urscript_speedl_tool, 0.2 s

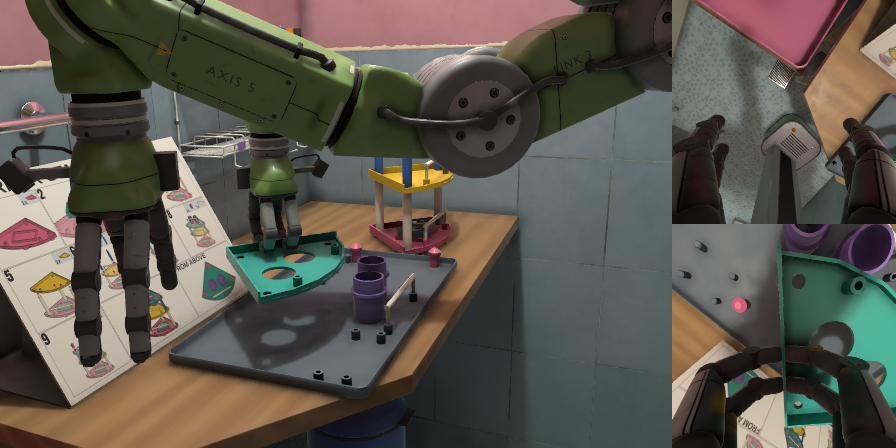R -106 303 950, -1 100 0, 37 1 -93, 0, tips 18 -7 129, 18 7 130, -18 7 130, -18 -7 130. L -182 213 516, 0 100 0, -10 0 99, 126, tips 18 74 147, 18 -74 147, -18 -74 147, -18 74 147. Base. Camera 409, -1 27 96, 100 4 0

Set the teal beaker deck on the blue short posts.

speedl(in_tool([0.096, -0.079, -0.198, -0.02, 0.00, 0.00]), a=5) # right
rq_move(255) # right
set_thumb([0.000, 0.000, 0.000]) # right
set_index([0.000, 0.000, 0.000]) # right
set_middle([0.000, 0.000, 0.000]) # right
set_ring([0.000, 0.000, 0.000]) # right
speedl(in_tool([0.000, 0.000, 0.000, 0.00, 0.00, 0.00]), a=5) # left
rq_move(0) # left
set_thumb([0.000, 0.000, 0.000]) # left
set_index([0.000, 0.000, 0.000]) # left
set_middle([0.000, 0.000, 0.000]) # left
set_ring([0.000, 0.000, 0.000]) # left
set_base([0.000, 0.000, 0.00])
